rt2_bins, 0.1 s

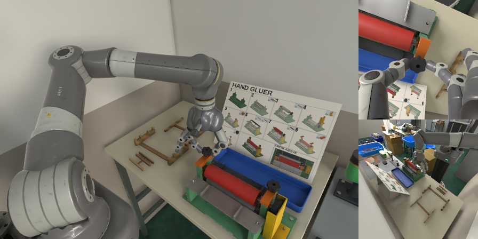R 479 -81 1027, 0 0 -100, -16 99 0, 28, tips 0 -27 175, 30 95 177, 0 24 178, -30 100 175. Base. Camera 16 -368 1518, 64 54 -55, 59 -80 -10

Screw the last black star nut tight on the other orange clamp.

0 128 128 128 127 128 129 232 128 122 130 128 128 128 128 136 132 128 128 128 128 128 128
